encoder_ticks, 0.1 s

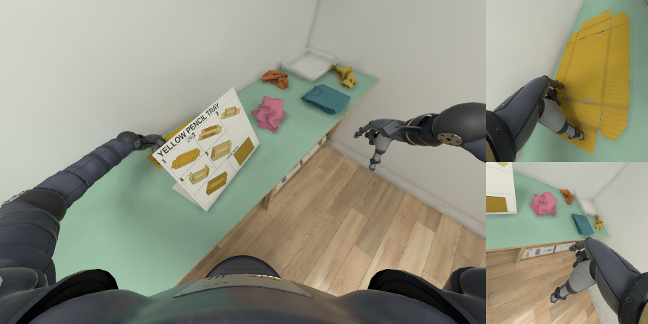R joints 55 90 -56 129 64 -61 46, 447 -362 272, 0 0 -100, 100 0 0, 72, tips 15 -12 123, 15 106 123, 6 43 75, -10 40 66, -21 39 59. L joints 45 45 -59 60 56 -36 14, 646 393 11, 1 1 -100, -100 3 -1, 72, tips 17 12 123, 15 -108 123, 6 -43 75, -10 -40 66, -22 -39 60. Torso joints 753. Base. Head 0 55. Camera 121 -2 674, 57 0 -82, 0 -100 0
2674,3072,1408,3514,2775,1353,2566,72,15,-12,123,15,106,123,6,43,75,-10,40,66,-21,39,59,2559,2561,1379,2732,2682,1641,2210,72,17,12,123,15,-108,123,6,-43,75,-10,-40,66,-22,-39,60,753,0,0,2048,2048,2674

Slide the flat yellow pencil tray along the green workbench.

2675,3064,1409,3511,2773,1346,2567,71,15,-11,124,15,105,124,6,43,75,-10,41,66,-21,39,60,2513,2635,1364,2808,2647,1665,2251,70,15,12,123,16,-106,124,6,-43,75,-10,-40,66,-22,-39,60,753,0,0,2048,2047,2673
